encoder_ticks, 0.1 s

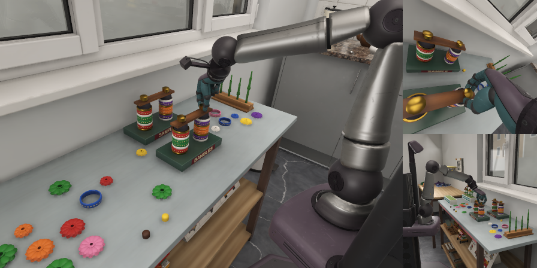R joints 19 14 51 101 -48 54 72, 521 140 160, -1 0 -100, 94 -33 -1, 20, tips 14 30 123, 23 65 125, 6 65 124, -10 42 56, -22 42 51. Torso joints 467. Base. Camera -120 596 536, 69 -49 -53, -54 -84 8
2266,2206,2631,3192,1503,2660,2865,20,14,30,123,23,65,125,6,65,124,-10,42,56,-22,42,51,467,0,0,2048

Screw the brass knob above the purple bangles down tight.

2088,2298,2545,3081,1437,2943,3219,5,19,46,119,22,58,123,6,61,122,-10,42,57,-21,41,52,467,0,0,2048
